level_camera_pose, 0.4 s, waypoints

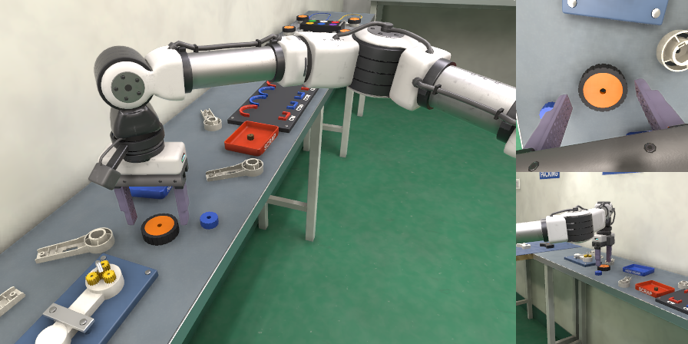R -171 387 453, 0 100 0, -100 0 4, 73. Camera 424, -2 56 83, 100 3 0
R457597363500600500400500504073

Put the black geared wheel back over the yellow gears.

R457602363500600500400500504073
